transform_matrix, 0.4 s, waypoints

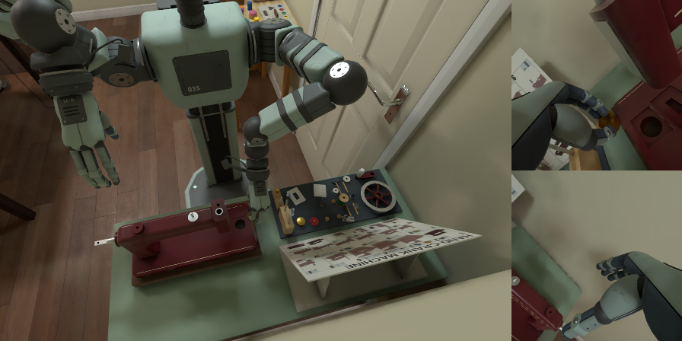R 438 -186 478, 0 0 -100, 100 0 0, 81, tips 13 -10 103, 18 89 104, 3 90 105, -11 90 102. L 456 56 130, 13 -17 -98, -99 -1 -14, 19, tips 13 -23 104, 19 -50 104, 5 -59 106, -8 -36 47. Base. Camera 750 -7 849, -52 13 -85, 24 97 0
right matrix: 0.000 1.000 -0.002 0.438 1.000 0.000 0.000 -0.186 0.000 -0.002 -1.000 0.478; gripper: 0.081; thumb: 0.013 -0.010 0.103; index: 0.018 0.089 0.104; middle: 0.003 0.090 0.105; ring: -0.011 0.090 0.102
left matrix: -0.016 -0.991 0.135 0.456 -0.986 -0.006 -0.166 0.056 0.165 -0.135 -0.977 0.130; gripper: 0.019; thumb: 0.013 -0.023 0.104; index: 0.019 -0.050 0.104; middle: 0.005 -0.059 0.106; ring: -0.008 -0.036 0.047
base: 0.000 0.000 0.000

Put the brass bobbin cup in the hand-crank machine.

right matrix: 0.000 1.000 -0.002 0.438 1.000 0.000 0.001 -0.186 0.001 -0.002 -1.000 0.478
left matrix: -0.016 -0.991 0.137 0.448 -0.986 -0.007 -0.167 0.019 0.166 -0.137 -0.977 0.085; gripper: 0.004; thumb: 0.011 -0.031 0.102; index: 0.019 -0.049 0.103; middle: 0.005 -0.050 0.103
